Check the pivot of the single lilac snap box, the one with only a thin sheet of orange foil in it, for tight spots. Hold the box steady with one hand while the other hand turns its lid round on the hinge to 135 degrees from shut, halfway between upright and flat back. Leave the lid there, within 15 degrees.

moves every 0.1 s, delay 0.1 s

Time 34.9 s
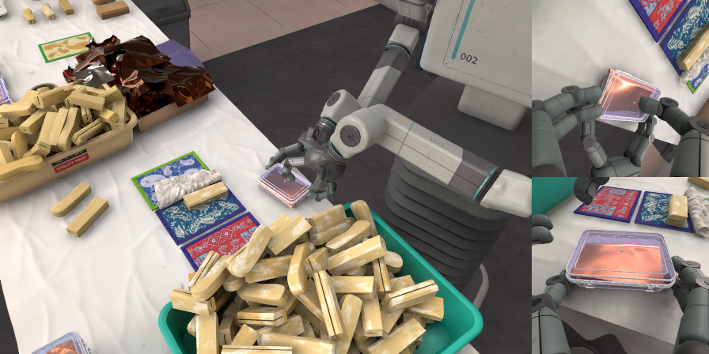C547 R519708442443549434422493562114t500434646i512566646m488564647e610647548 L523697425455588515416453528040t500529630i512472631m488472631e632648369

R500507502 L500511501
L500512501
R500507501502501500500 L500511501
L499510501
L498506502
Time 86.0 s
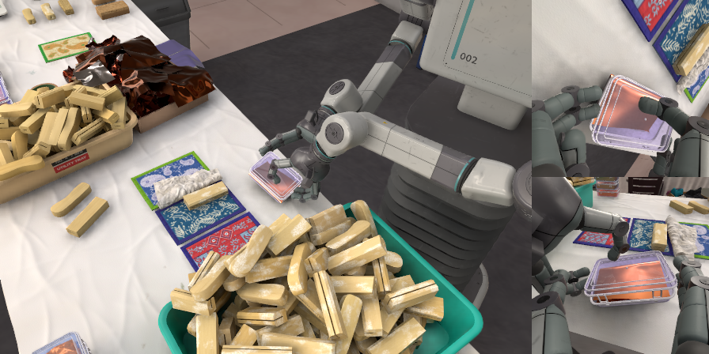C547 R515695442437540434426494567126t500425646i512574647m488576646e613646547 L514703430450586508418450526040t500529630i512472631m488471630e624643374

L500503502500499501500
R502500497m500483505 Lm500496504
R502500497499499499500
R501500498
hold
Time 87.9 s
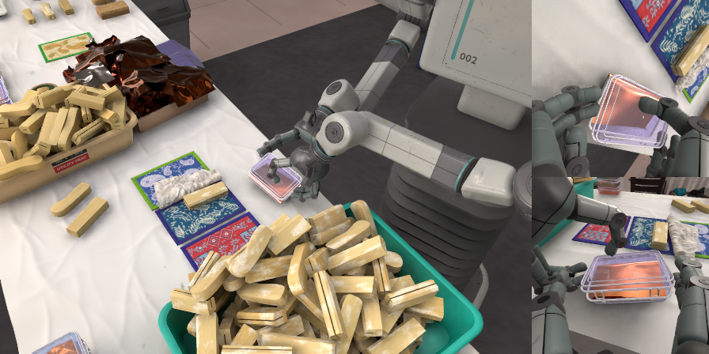C547 R515697443439541432424494565126t500425646i512574647m488572647e611645549 L514702429449586507418449526041t500529630i512472631m488470633e624643373

R501507501500497501500m500491503 L501498495501501499500
R501508502501497501500m500492503 L501497495501501499500m500501500
R501508502t500499499m500495502 L501497496501501499500
R499506503m500501500 L502498497m500502499
R500505505501500500500m500506498 L502498498500500499500m500502498
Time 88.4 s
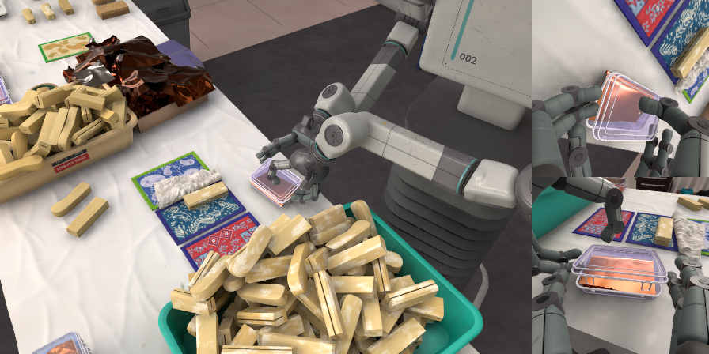C547 R514701444441541430422493562126t500425645i512574647m488565650e612646548 L514702427451587510417450527041t500529630i512472631m488470633e624642372

R500503506501500499500m500508497 Lm500502498
R501503506502501499500m500507497
R501503505502501498500m500505498
R501504503502502498500
R501504502503502498500
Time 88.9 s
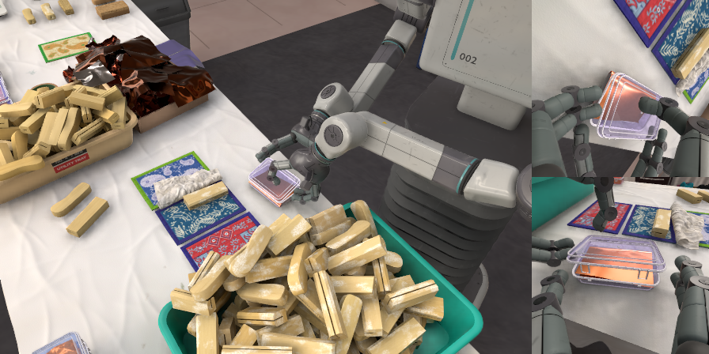C547 R514704447441544433423493563126t500425645i512574647m488573647e609645550 L514701427452587509417451526040t500529630i512472631m488472631e624642372

R501505501503502497500
R501505501503502497500
R501504501502502498500
R502502500
R502500500501501499500
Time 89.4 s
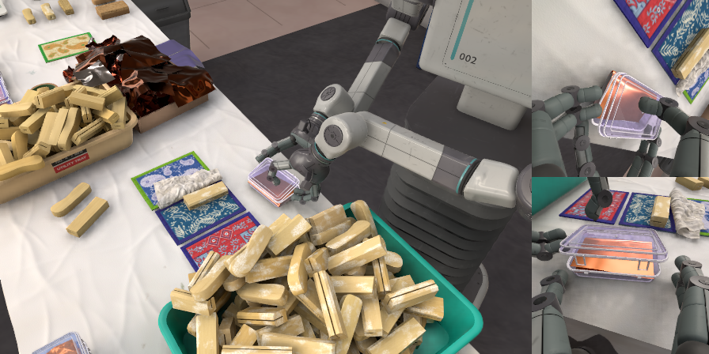C547 R514707447441549436424493565126t500425645i512574647m488574647e605645552 L514702427452587509417451526040t500529630i512472631m488472631e624642372

R501499500
R501499500500500500500
hold
hold
R502498498
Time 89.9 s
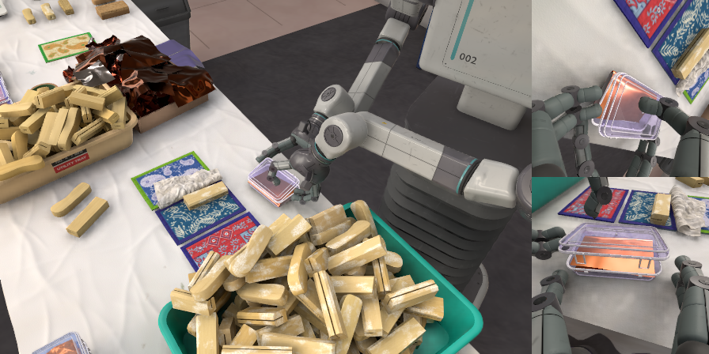C547 R514707447441550437425493565126t500425645i512574647m488574647e604645552 L514702427452587509417451526040t500529630i512472631m488472631e624642372

R503497496500501500500
R504497494500502500500
R504498493500503500500
R502499493500504500500
R499500495500504500500t500504501i500497500m500497500
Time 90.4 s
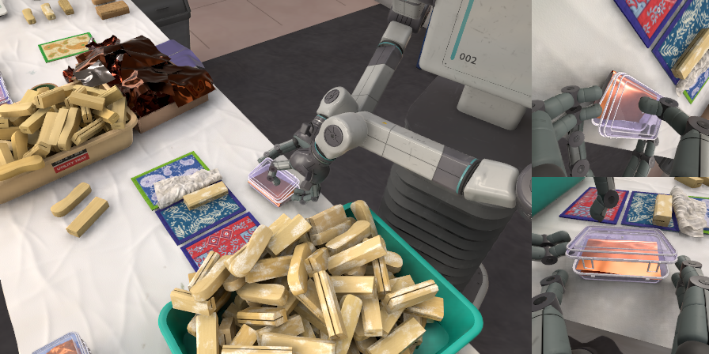C547 R515707444438550439427493569126t500425645i512574647m488574647e606647549 L514701427452587509417451526040t500529630i512472631m488472631e624642372

R498500496t500510501i500491500m500492500
R498499497500502500500t500512501i500489500m500489500
R499499498t500504501i500499500m500499500
R500499499t500509502i500495502m500494502
Rt500520504i500487504m500485504
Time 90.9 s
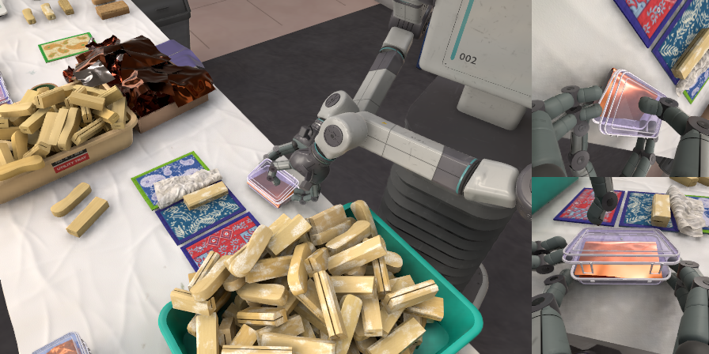C547 R514707443436550441430494571116t500434647i512567647m488568647e607649547 L514701427452587509417451526040t500529630i512472631m488472631e624642372

Rt500527503i500480504m500479504
Rm500478504
R501499500t500525501i500489501m500474503
Rt500524501
hold
Ri500488501m500473504
R501499500
R501501500t500522501i500490501m500474504
R501503500
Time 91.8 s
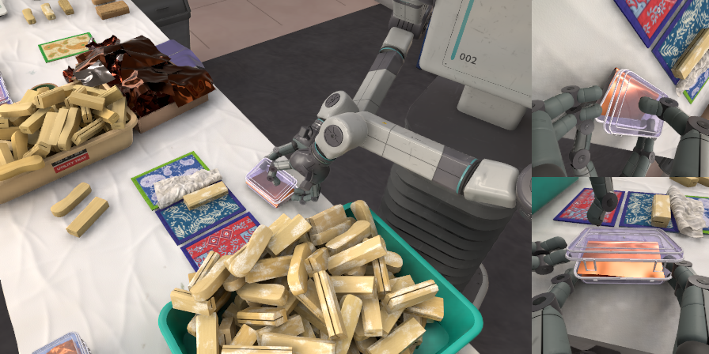C547 R513707443436550441430493571108t500439647i512560649m488568647e607650547 L514701427452587509417451526040t500529630i512472631m488472631e624642372

R501504500t500520502i500491501m500475504
R501506501t500519502m500476504
Rt500518502i500492501
hold
Rt500517502i500493501m500477504
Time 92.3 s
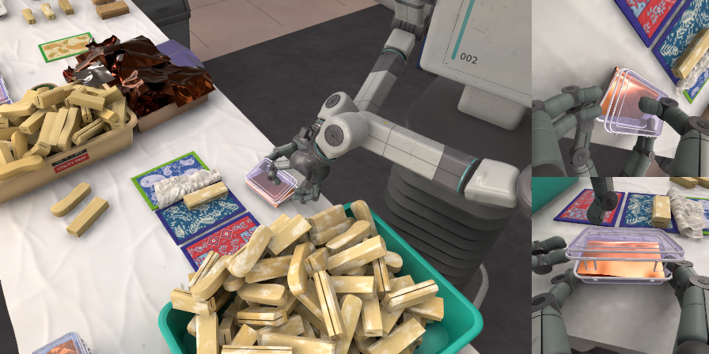C547 R513707443436549441430493571108t500439647i512560649m488568647e608650546 L514701427452587509417451526040t500529630i512472631m488472631e624642372

hold
Ri500494501
L500499501
L499499502
L498498504501501500500
L498498504
L499497504500500501500
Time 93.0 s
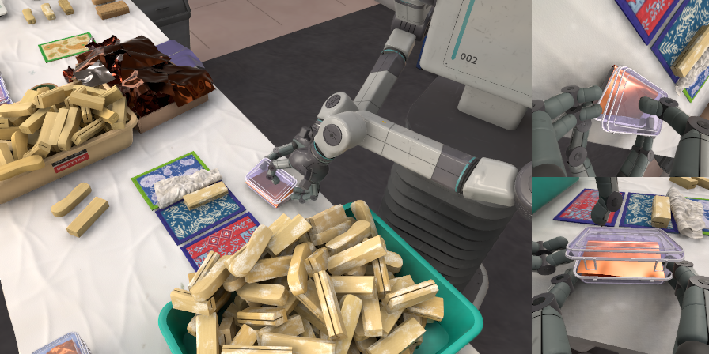C547 R513708443436549441430492571108t500439647i512560649m488568647e608650546 L513701428452587510417451527040t500529630i512472631m488472631e623642373

L500496504499499501500
L500495504499498501500
L500494503500497501500
L500493502500495501500
L499491501500494501500
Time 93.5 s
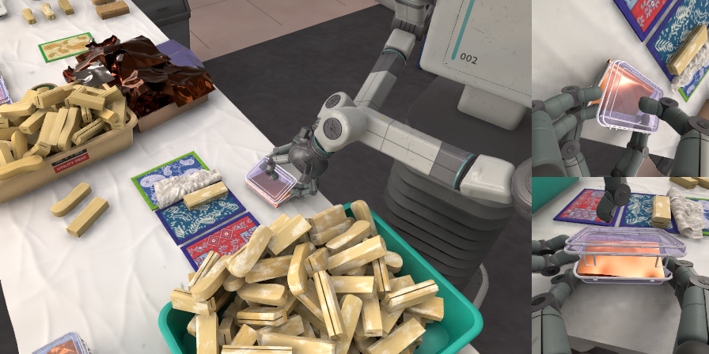C547 R513708443436549441430492571108t500439647i512560649m488568647e608650546 L513699430450586507417450523040t500529630i512472631m488472631e622642374

L499490500500493500500
L499490499500492500500
L499490500500492501500
L498490500500493502500
L498491499500494502500
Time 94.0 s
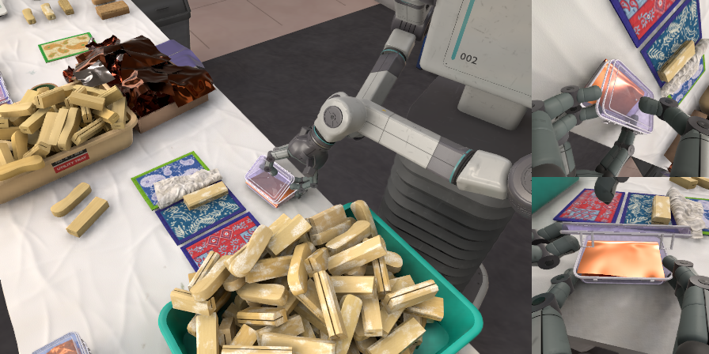C547 R513708443436549441430492571108t500439647i512560649m488568647e608650546 L512695430448585500415448512040t500529630i512472631m488472631e621642376

L499493499500495501500
hold
L500498500
Li500501499
hold
Li500502499
L499498499500499500500
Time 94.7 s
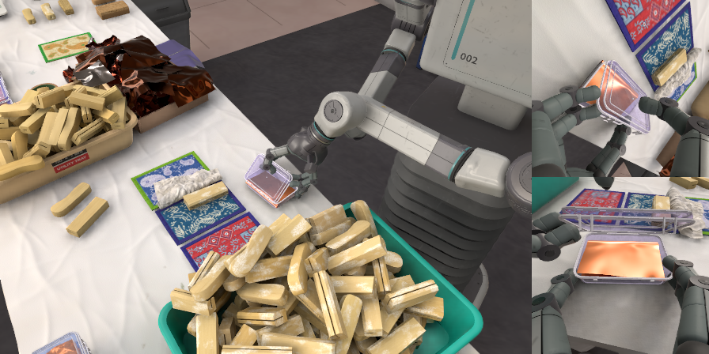C547 R513708443436549441430492571108t500439647i512560649m488568647e608650546 L511693430447585498415448508040t500529630i512471631m488472631e621642377

L498496499499497501500
Rt500516502i500495501m500476504 L497494498499495501500
L496493498499494502500
L495491497499493502500i500503500
L495491496499493503500
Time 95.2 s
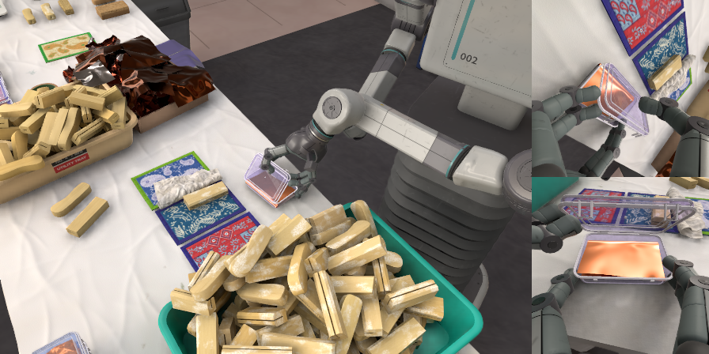C547 R513708443436549441430492571108t500439647i512560649m488568647e608650546 L510691428446584493416446503040t500529630i512471631m488472631e620641378

R502505500 L494490494499493504500
L493491492498493504500i500501500
L492491492497495504500i500499500
L492492492497497503500
L492493491497499503500
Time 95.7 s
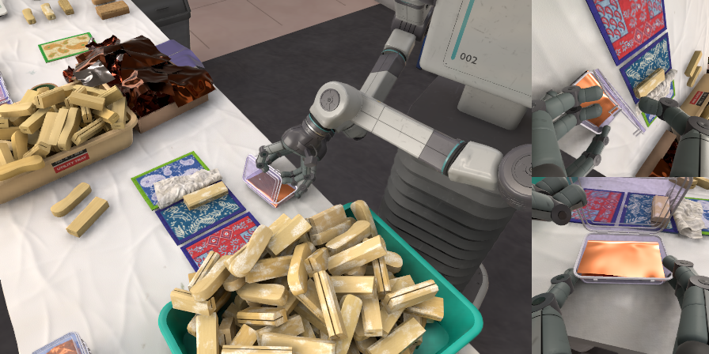C547 R513708443436549441430492571108t500439647i512560649m488568647e608650546 L505687425442580484419441496039t500529630i512473631m488472631e618640380

L491494490497499504500
Rm500474504 L491496489497500504500
L491498490497500504500
L491499490497500504500
L491499491497500504500
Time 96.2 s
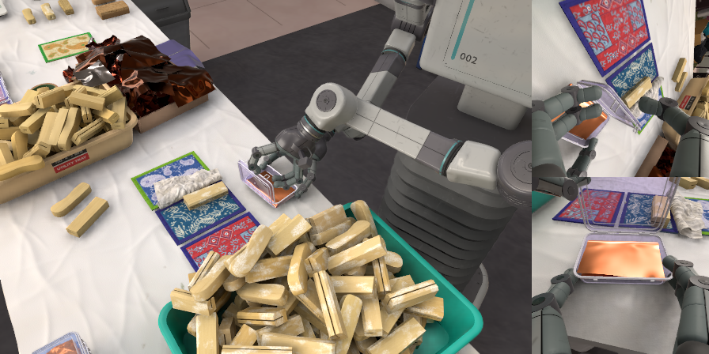C547 R513708443436549441430492571108t500439647i512560649m488568647e608650546 L500685420437575479423436498040t500529630i512472631m488472631e617639380

L491500491497500503500
L492502491497500503500
L493503493497500503500
L494504494498500503500
L495503495498500502500
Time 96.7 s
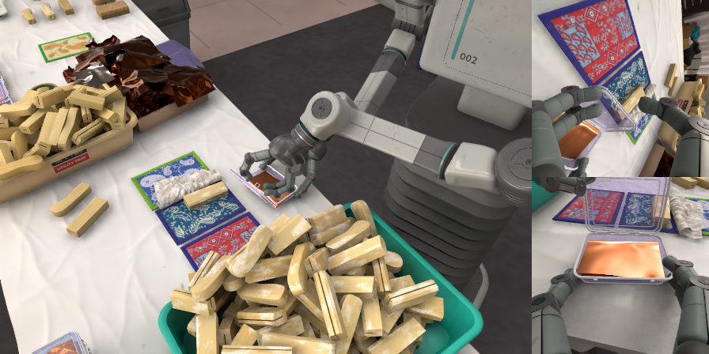C547 R513708443436549441430492571108t500439647i512560649m488568647e608650546 L496686415433570475427432502040t500529630i512472631m488472631e616638381

L496503495498500502500
L497502496
L498503497499500501500
L498502498
L499501498500500501500
